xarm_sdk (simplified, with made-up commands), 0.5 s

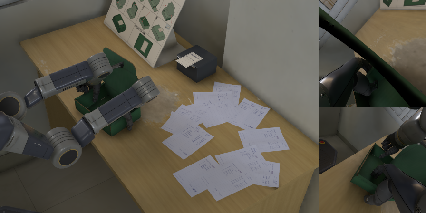R 544 -66 17, 1 1 -100, -18 98 1, 61, tips 15 9 125, 24 85 125, 6 85 125, -10 40 66, -22 40 60. L 512 98 24, -7 -3 -100, -3 -100 3, 18, tips 16 -32 122, 23 -67 124, 6 -63 123, -10 -40 61, -21 -39 55. Base. Camera 65 -1042 1060, 41 62 -67, 84 -54 0
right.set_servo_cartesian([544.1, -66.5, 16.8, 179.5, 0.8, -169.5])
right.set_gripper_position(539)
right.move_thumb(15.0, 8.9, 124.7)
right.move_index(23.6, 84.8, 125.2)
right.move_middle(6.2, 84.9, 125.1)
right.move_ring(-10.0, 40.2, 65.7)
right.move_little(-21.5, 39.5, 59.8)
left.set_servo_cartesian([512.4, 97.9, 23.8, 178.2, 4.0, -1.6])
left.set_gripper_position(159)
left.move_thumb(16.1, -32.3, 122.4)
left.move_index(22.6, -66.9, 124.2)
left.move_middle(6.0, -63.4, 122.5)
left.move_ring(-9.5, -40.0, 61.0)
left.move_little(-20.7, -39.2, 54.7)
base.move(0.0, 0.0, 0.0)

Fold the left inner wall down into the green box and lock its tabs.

right.set_servo_cartesian([543.0, -68.9, 7.3, 181.1, 0.1, -169.6])
right.set_gripper_position(527)
right.move_thumb(14.9, 9.1, 124.7)
right.move_index(24.6, 80.7, 126.1)
right.move_middle(6.4, 84.7, 126.4)
right.move_ring(-10.0, 40.2, 65.5)
right.move_little(-21.3, 39.5, 59.8)
left.set_servo_cartesian([510.0, 102.3, 17.1, 171.8, 3.2, -1.6])
left.set_gripper_position(13)
left.move_thumb(16.2, -55.6, 114.4)
left.move_index(21.6, -51.8, 120.1)
left.move_middle(6.0, -54.4, 120.3)
left.move_ring(-9.5, -41.0, 59.0)
left.move_little(-20.6, -39.9, 54.2)
